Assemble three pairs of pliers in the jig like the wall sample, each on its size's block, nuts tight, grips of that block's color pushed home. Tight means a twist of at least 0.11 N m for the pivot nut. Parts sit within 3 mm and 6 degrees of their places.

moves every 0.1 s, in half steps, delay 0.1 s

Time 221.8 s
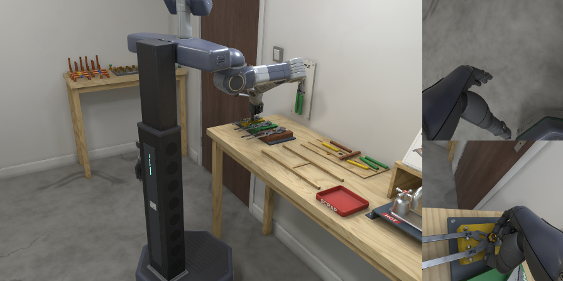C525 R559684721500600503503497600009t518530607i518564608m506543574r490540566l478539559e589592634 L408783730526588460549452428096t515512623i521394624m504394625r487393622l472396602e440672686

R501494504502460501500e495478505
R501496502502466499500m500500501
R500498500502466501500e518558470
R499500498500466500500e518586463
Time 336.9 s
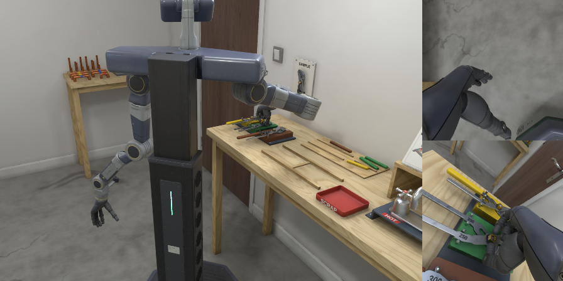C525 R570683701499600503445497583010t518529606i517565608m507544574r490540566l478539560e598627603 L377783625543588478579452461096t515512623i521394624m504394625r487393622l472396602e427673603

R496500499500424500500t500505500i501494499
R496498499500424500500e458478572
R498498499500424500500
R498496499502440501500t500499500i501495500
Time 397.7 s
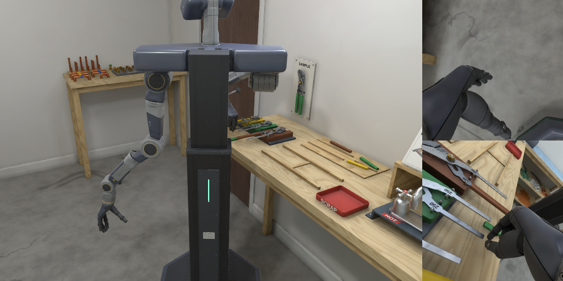C525 R531684685502600500547500412000t515541625i516555626m506544574r490540566l479539560e571593680 L386783619547588490586452483096t515512623i521394624m504394625r487393622l472396602e441673610

R508498502t500505499i501494498
Rt502509497i502490497m500500498r500500498l500500498
Rt502513495i502487495m500500497r500500497
R498492493m500500497l501500497
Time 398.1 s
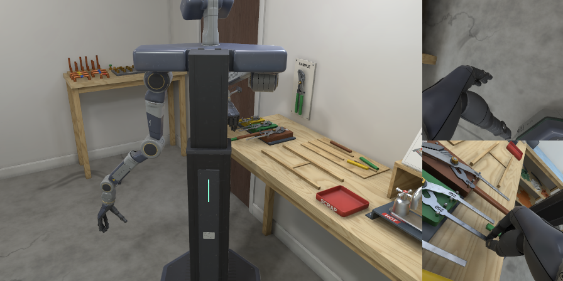C525 R531684686502600500547500412000t514543624i517553626m506544573r490540564l479539558e572593680 L386783619547588490586452483096t515512623i521394624m504394625r487393622l472396602e441673610

R490478485t502512496i502487495m500500497r500500497
R484464475t502510497i502489496m500500497r500500497l501501497
R484456460t502511496i502488495m500500497e501470496
R490456452t502512496m500500497r500500497l500500498e508466494
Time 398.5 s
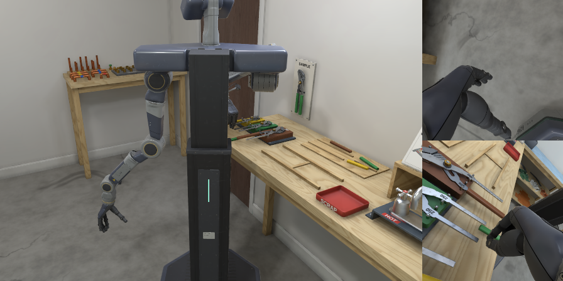C525 R528677681502600501547500412000t514543624i516552626m506544569r490540561l479540555e572588680 L386783619547588490586452483096t515512623i521394624m504394625r487393622l472396602e441673610

R497462450m500500497r500501497l500500498e512472493
R502474459m500500497l500500498e514482493
R504488478m500500497r500501498l500501498e509492496
Rt503509497i502490497m500500497r500501498l500501498e502498499
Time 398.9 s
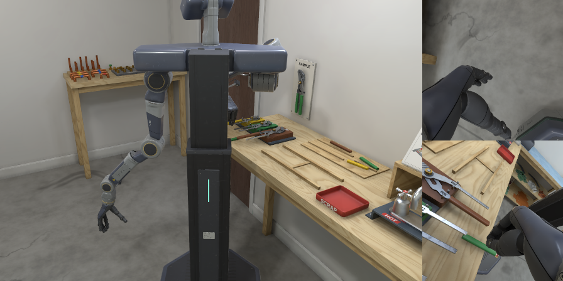C525 R528671673502600501547500412000t514543624i516553626m506544565r490541558l479540553e574584678 L386783619547588490586452483096t515512623i521394624m504394625r487393622l472396602e441673610

Rt502503499i501496499m500501498
Rm500501501r499501501l500500501
R501498498t501503498m500500503
Rr500500503l501499502
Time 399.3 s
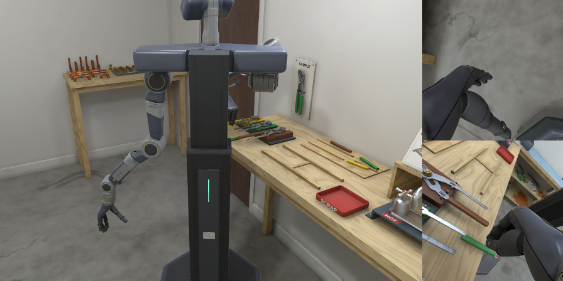C525 R528671673502600501547500412000t514542624i517553626m506544565r490542558l478541553e574584678 L386783619547588490586452483096t515512623i521394624m504394625r487393622l472396602e441673610

R501498498m500500502
Rm500500502l501500501
Rt501504499i501496499r500500501l500500501
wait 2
Rt501503499i500497499
Rt501498500i500504501m500499503
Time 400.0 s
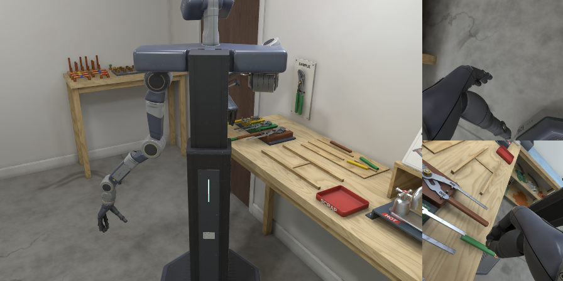C525 R528671673502600501547500412000t514542624i517553626m506544568r490542560l478540555e574584678 L386783619547588490586452483096t515512623i521394624m504394625r487393622l472396602e441673610

Rt500483503i500517503m499498518r500500501
Rt499468503i503541501m499521546r500500502l501500501
Rt500454500i506547498m500546553r500499505l500500502
Rt501464498m501556537l500500503
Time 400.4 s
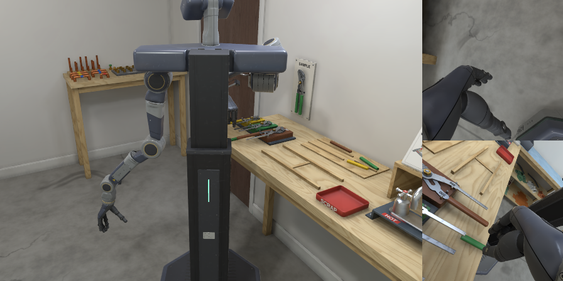C525 R528671673502600501547500412045t514513627i519587629m505559613r490541562l479540556e574584678 L386783619547588490586452483096t515512623i521394624m504394625r487393622l472396602e441673610

Rt501475496i504518496r500499503
Rt501488497i502508498m501520501r500500502
Rt500494498m500512499l500500501
hold
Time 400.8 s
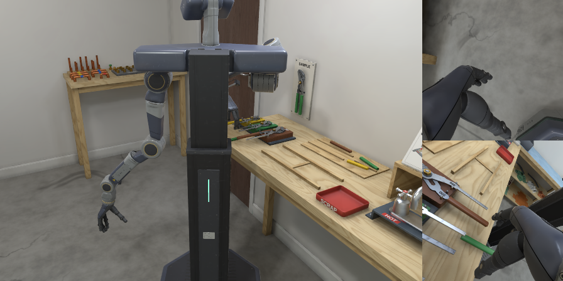C525 R528671673502600501547500412096t515488623i524605624m506601626r490540566l478540558e574584678 L386783619547588490586452483096t515512623i521394624m504394625r487393622l472396602e441673610

hold
R499502487499498502500
R498506477499496504500t500509501i500494501m500496500l501499501
R499516481t500517502i500485501m500488500
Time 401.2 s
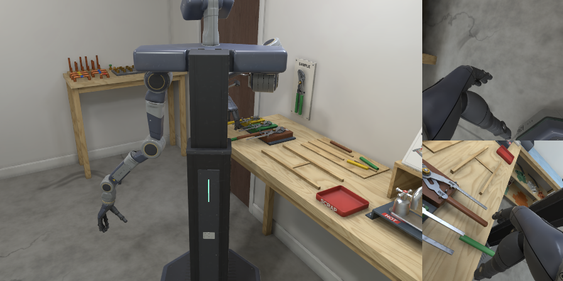C525 R527672670500600500549500413096t515492624i524602625m506604625r490541566l479540559e574584678 L386783619547588490586452483096t515512623i521394624m504394625r487393622l472396602e441673610

R501522490499498502500t500517501i500485501m500487500
R501518496t500514500i500488500m500488500
Rt500512500i500488500m500488500
Rt500513500i500488500m500488500
